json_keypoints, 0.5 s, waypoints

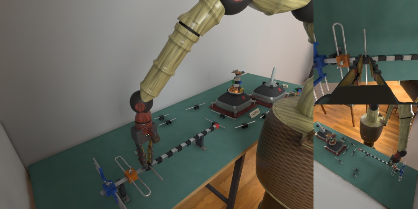R 397 534 863, 0 1 -100, 6 -100 -1, 20. Base. Camera -126 794 1432, 75 -47 -47, -55 -83 -5
{"arm": {"points": [396.5, 532.8, 982.7, 395.6, 553.6, 862.8, 398.1, 513.5, 862.6]}, "base": [0.0, 0.0, 0.000]}

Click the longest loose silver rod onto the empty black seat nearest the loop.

{"arm": {"points": [396.3, 533.0, 984.6, 395.2, 560.6, 864.7, 398.6, 506.7, 864.5]}, "base": [0.0, -0.1, 0.000]}
